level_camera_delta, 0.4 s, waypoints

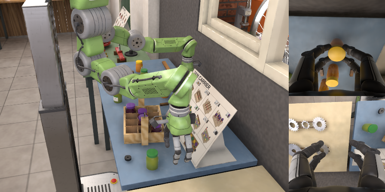R 101 601 720, 0 100 0, -23 0 97, 66, tips 18 -41 147, 18 41 147, -18 41 147, -18 -41 147. L 244 764 1534, 0 100 0, 23 0 -97, 27, tips 19 21 146, 18 -22 146, -18 -22 146, -18 21 146. Base. Camera 841, 0 48 88, 100 1 0

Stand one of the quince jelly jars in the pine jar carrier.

R500500500500500500499t500500500i500500500m500500500r500500500 L500476500500500500485t500490497i500514495m500514495r500487496 B500500500
